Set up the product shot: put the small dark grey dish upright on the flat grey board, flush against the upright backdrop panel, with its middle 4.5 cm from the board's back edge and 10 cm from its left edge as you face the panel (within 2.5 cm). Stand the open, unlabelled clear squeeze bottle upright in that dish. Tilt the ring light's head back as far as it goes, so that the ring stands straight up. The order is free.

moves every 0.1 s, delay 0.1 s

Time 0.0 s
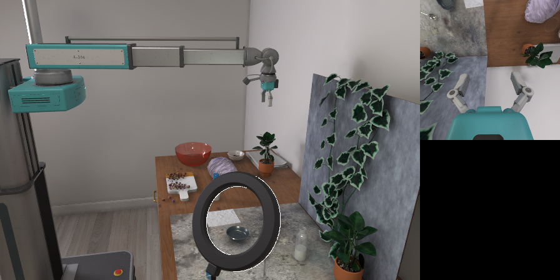C520 R561577581500600500481501598070e535528582

hold
R498500498500500499500
R495500495500500496500
R489499489499501492500
R482498483499501488500
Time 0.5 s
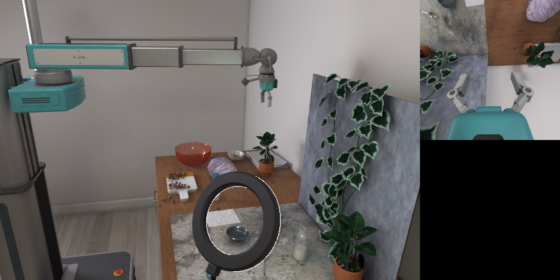C520 R559577580504600499481501598070e533528581

R477496478499501485500
R474494474498501483500
R473492473498502481500
R473490474498502481500
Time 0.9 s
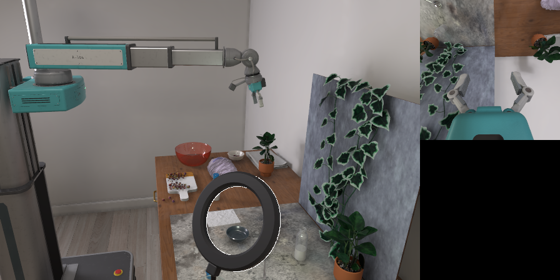C520 R550576570527596497483508598070e514528574

R472488472498501482500
R470487470497500483486
R466487466495499485500
R462488463493499488474
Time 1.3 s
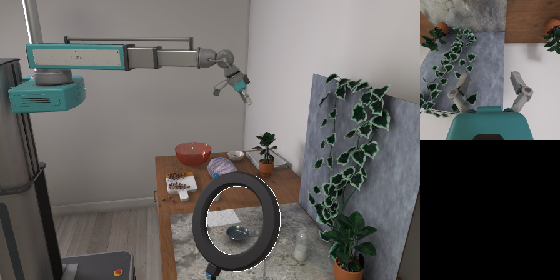C520 R537571557551586493487515598067e490528565

R458490459491498491500
R456491457490497493472
R458492459490497494500
R461492463490497495500
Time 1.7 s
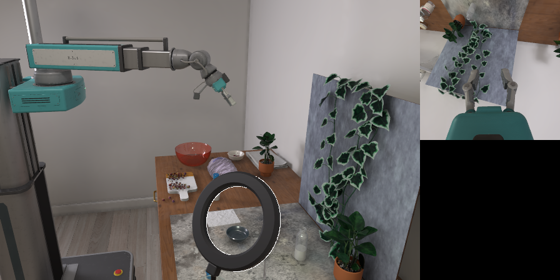C520 R519566540562577485486529595034e467528554

R470493472492498496500
R480495481495499497500
R490498490
R496499496499500500500
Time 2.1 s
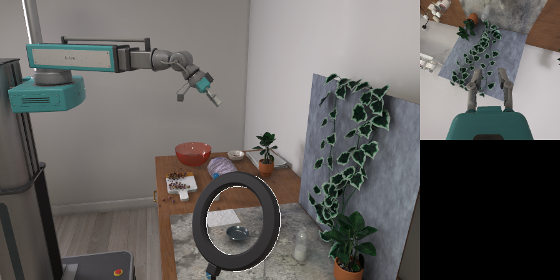C520 R508564529566572480486539591028e452528547

hold
R500500500
hold
R500501500
R500503500e500503501
R500507500e500507501
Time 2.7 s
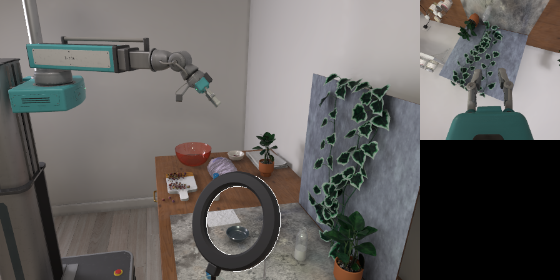C520 R507564528566572479485539591028e451528546

R500511500e500511501
R500514500e500514501
R500517500e500517501
R500520500e500520500
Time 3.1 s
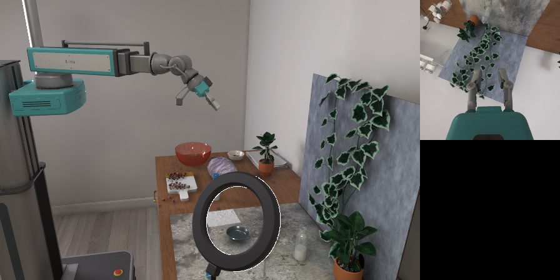C520 R507568528566572479486539591028e451533546

R500524500e501521500
R500526500e502522500
R500528500e502522500
R500528500e502522500
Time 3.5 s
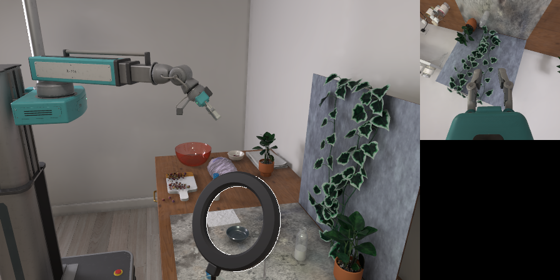C520 R507577528566573480485539591028e451542546

R500526500e501522500
R500526500e500522500
R500527500e501522500
R500527500e501522500
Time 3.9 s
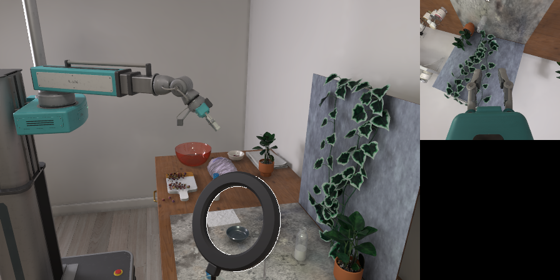C520 R507588528565573480485539591028e452552546

R500526500e500522500
R500526500e500522500
R500526500e500522500
R500527500e500522500
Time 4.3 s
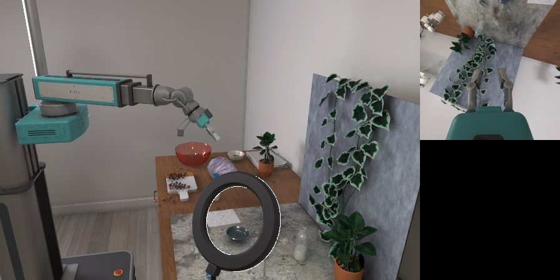C520 R507598528565573480485538591028e452562546

R499527500e500522500
R500527500e500522500
R500525500e500522500
R500526500e500522500
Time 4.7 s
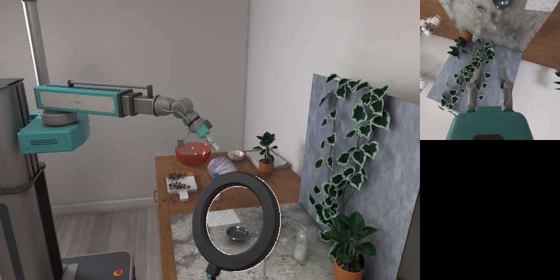C520 R507608528565574480485538591028e452572546

R500526500e500522500
R500527500e501522500
R500527500e500522500
R500526500e500522500
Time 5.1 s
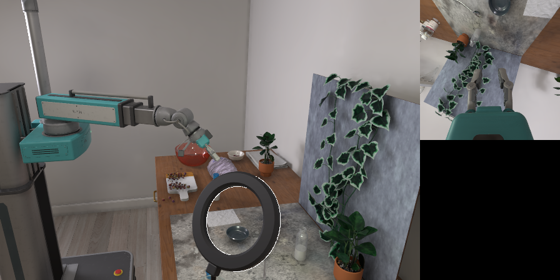C520 R507618528565573480485538591028e452582546

R500526500e500522500
R500526500e500522500
R499527500e500522500
R500526500e500522500
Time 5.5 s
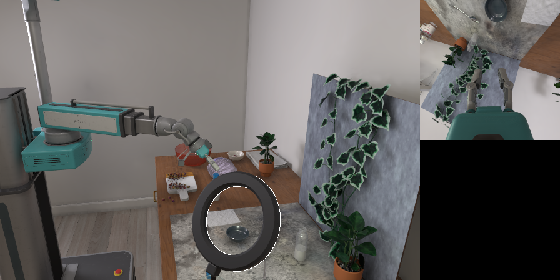C520 R507628528565573480485539591028e452592546

R500526500e500522500
R500526500e501522500
R500526500e500522500
R500526500e500522500
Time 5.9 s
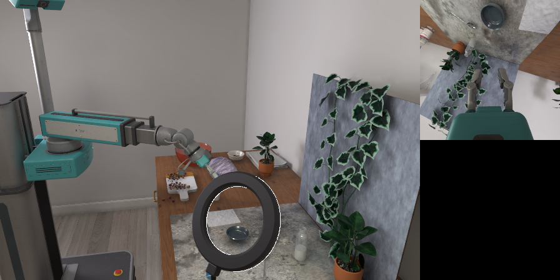C520 R507638529565573480485538591028e452602546

R500526500e500522500
R500526500e500522500
R500526500e500522500
R500524500e499522501
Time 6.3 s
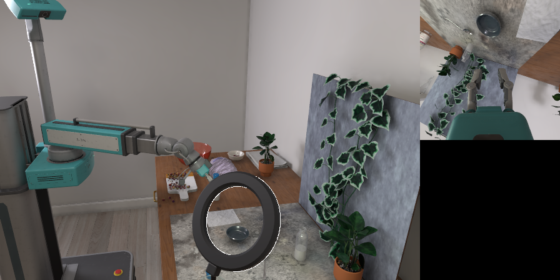C520 R507648528565573480485539591028e452612546

R500521500e498522501
R500517500e498519501
R499513500e499513501
R499508500e500508500
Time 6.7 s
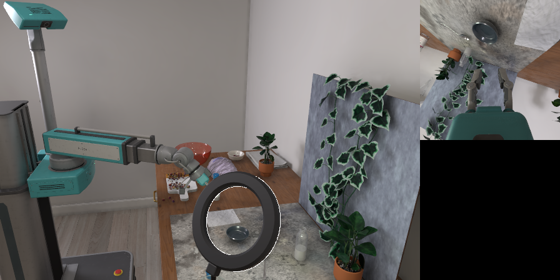C520 R507657529566572479486539591028e451621546

R500504500e500505500
hold
R500500500
hold
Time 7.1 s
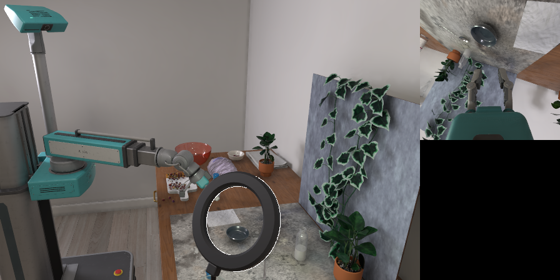C520 R507659529566572479486539591028e451624546

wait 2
R500503500e500504500
R500510500e500510500
R500518500e500518500
R500525500e501522500
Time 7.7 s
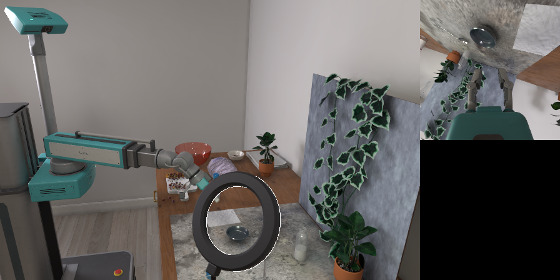C520 R507662529566572479486539591028e451625546

R500529500e503523499
R500528500e502523500
R500527500e501522500
R500526500e500522500
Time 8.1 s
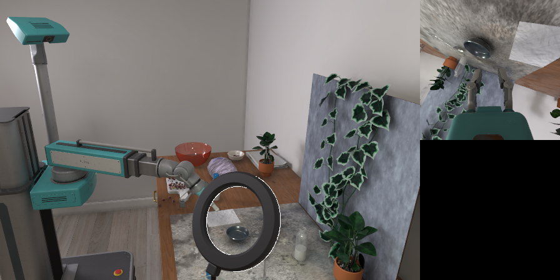C520 R507672529565573480485539591028e452635546

R500526500e500522500
R500523500e499522501
R500517500e497520501
R500509500e498511501
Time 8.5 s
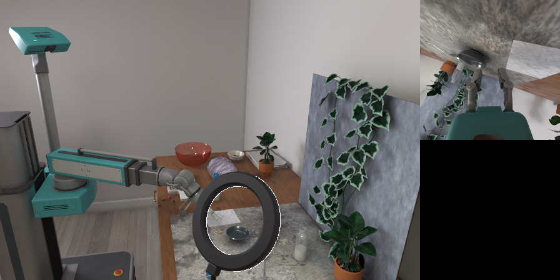C520 R507682529566573479485539591028e451645546

hold
hold
R505500499
R511501497500500501500
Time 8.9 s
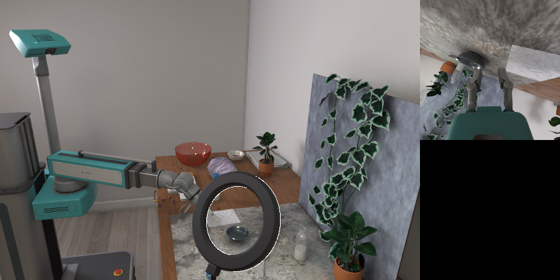C520 R507683529566572479486539591028e451648547

R521502494500500502500
R528503492500499502500
R529505492501499504500
R526507493502500506500
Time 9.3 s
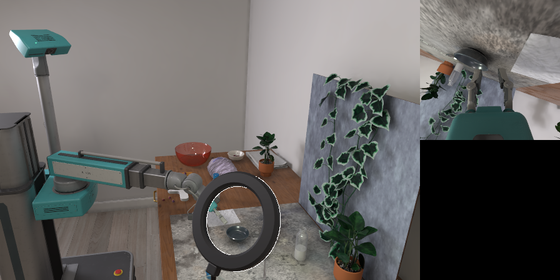C520 R517684526564574480484539591028e460648544

R519508495503500509500
R513510497503500510500
R507508498502500508500
R504506499502500505500
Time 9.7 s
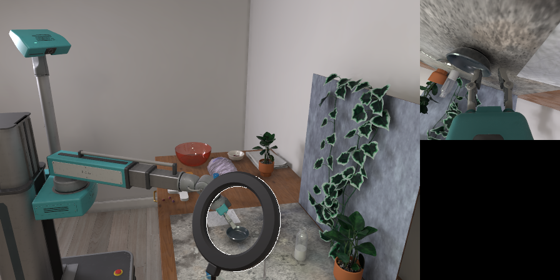C520 R524688524554582483479533592028e473648540

R501502499501500503500
hold
hold
R500500500500500500471
hold
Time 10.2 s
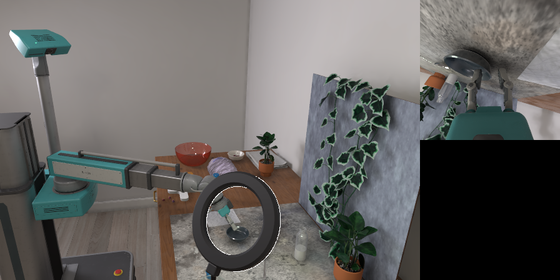C520 R525689524551584484478531592028e476648539

hold
hold
hold
hold
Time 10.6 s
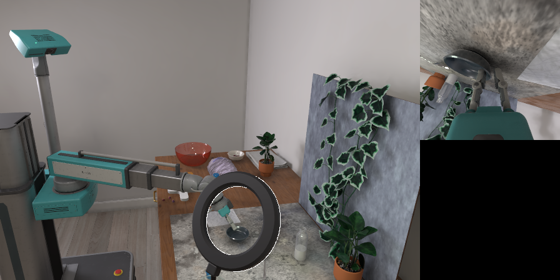C520 R525689524551584484478531592010e476648539

hold
R500500501
hold
R502497500500500498500
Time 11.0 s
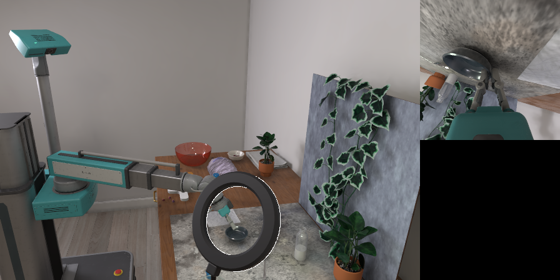C520 R525689524551584483478531592003e476648540

R504495499499500495500
R506490498497500491500
R508487497496500488500
R507487498497500490500
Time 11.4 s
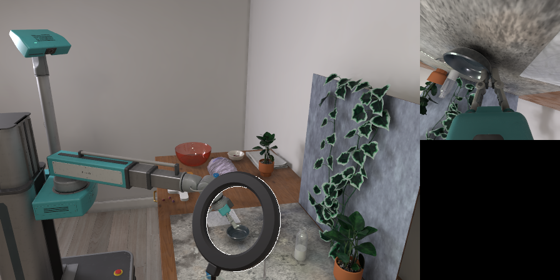C520 R527687523557580482480535592003e475648540

R504491498498500493500
R502495499499500496500
hold
hold
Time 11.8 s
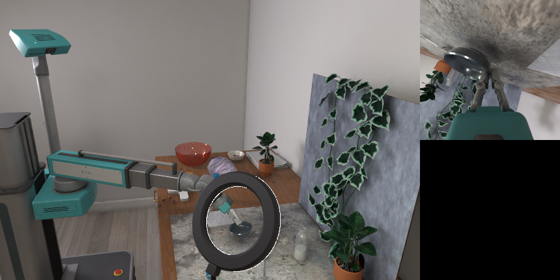C520 R529683523565573480484539591003e473648540

hold
R505500504
R512500508500498500500
R522501515500497500500
R531501522500496500500
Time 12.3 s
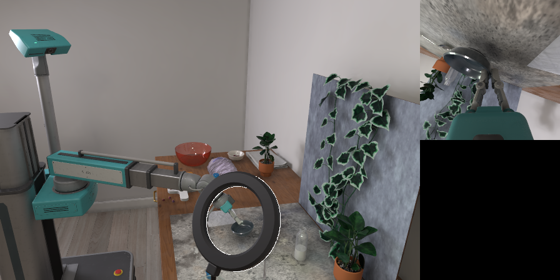C520 R531683524566573480484539590003e475648541

R539501527500495500500
R543500530500494501500
R544501531500494501500
R544501531500494501500
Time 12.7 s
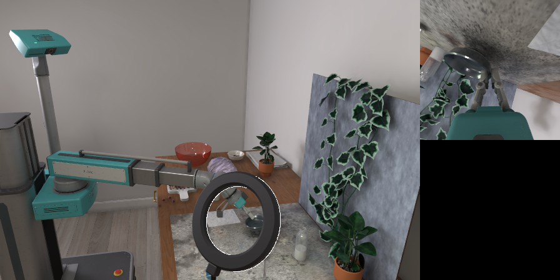C520 R547684535566573485477539589003e490648548

R544500531500494501500
R543500531500494500500
R542500530500494501500
R541501528501495501500
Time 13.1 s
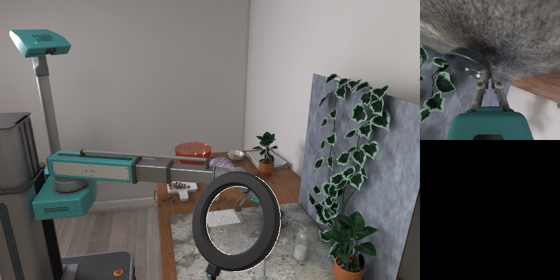C520 R566684548566574491469539587003e508648557

R538503525501496503500
R533504520500497504500
R527505514500498505500
R523505509501499506500
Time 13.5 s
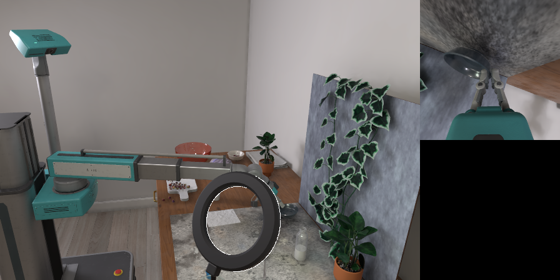C520 R582686559564577495462537585003e526648564

R520506506501500506500
R518505505500500505500
R513503504500500504500
R507502503
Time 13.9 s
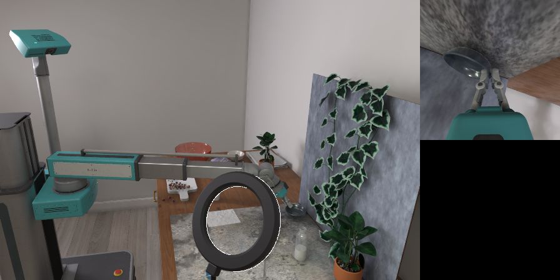C520 R591688562557582496458533585003e538648567

R503500502500500501500
hold
hold
hold
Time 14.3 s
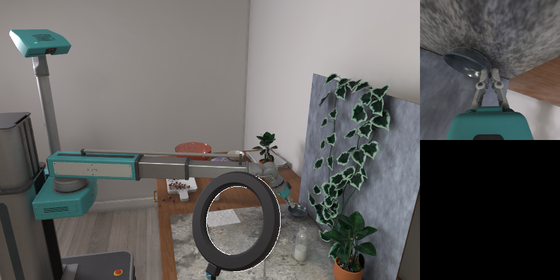C520 R593689563555584496458532585003e541648568

R501500500
R503500500
R505500501
R506500501
R506500501
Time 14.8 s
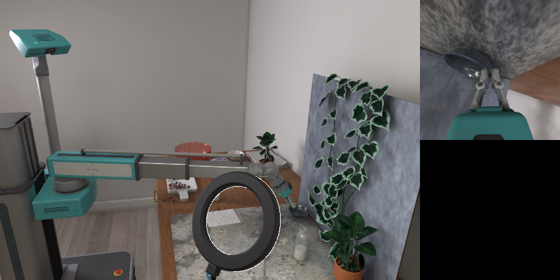C520 R594689563555584496458531585003e543648568

R505500501
R505500501
R499499500
R499499499
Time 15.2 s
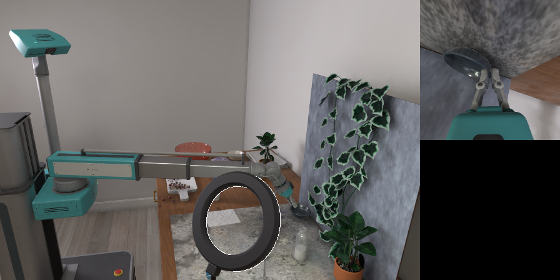C520 R596689564554584496458531585003e545648568

hold
hold
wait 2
R500500500500500501500
R500501500500500502516
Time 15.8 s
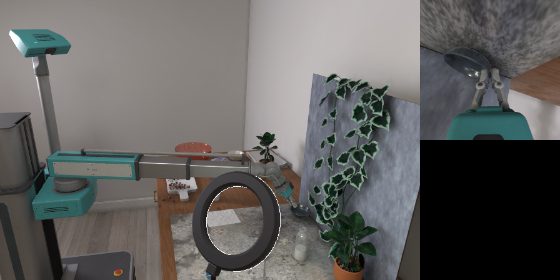C520 R596689564555584496458532585003e544648568

R500501500
hold
hold
hold
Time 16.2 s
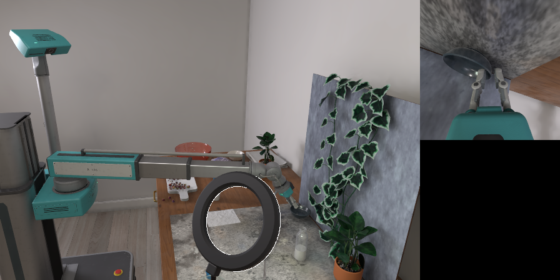C520 R596689564553584496457531585019e545648568

hold
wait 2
R499497500
R500491500e499491500
R500482500e500484500
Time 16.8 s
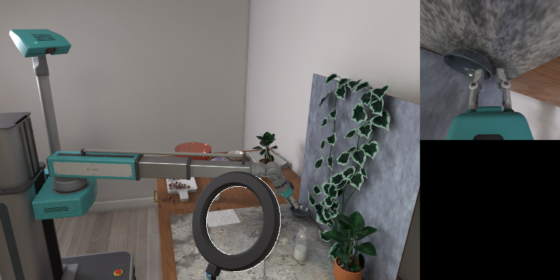C520 R596689564553584496457531585022e545648568

R500477500e499478500
R499476500e499477500
R500480500e500480500
R500487500e500488500
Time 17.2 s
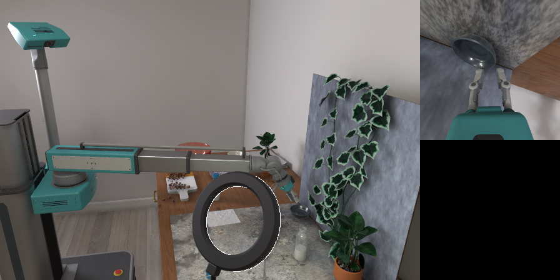C520 R596680564553584496457531585022e545639568

hold
hold
hold
R498500494501502500500
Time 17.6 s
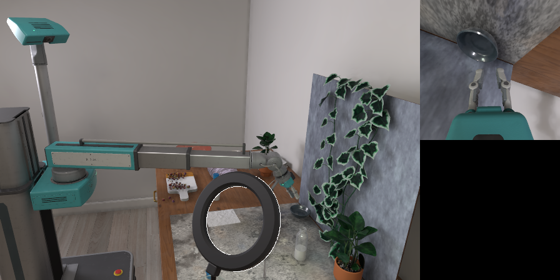C520 R596677564553584496457531585022e545636568

R494499485502505499508
R489499472503509499500
R485498461505513498515
R482498452506515498500
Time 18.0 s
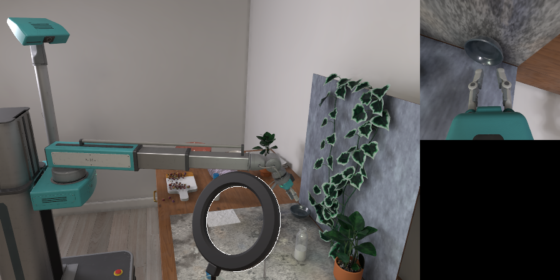C520 R593677558554584495464529589026e542636563

R480498448507517497511
R480498446507518497500
R480499445507518498511
R479499445507518498500
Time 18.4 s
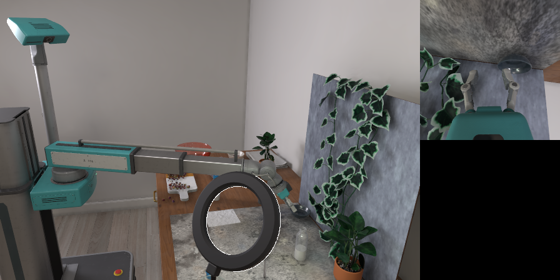C520 R585676536555583490487520597044e534636546

R479499446507518497511
R479499446507517497500
R480499447506517498512
R481500450506516498500
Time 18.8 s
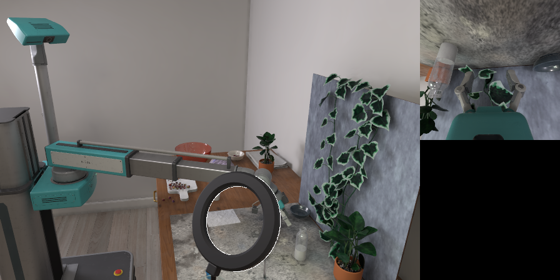C520 R577676512555582485514509599058e526636528

R483500457505515498500
R487500468504511499500
R492500481502507499500
R496500491
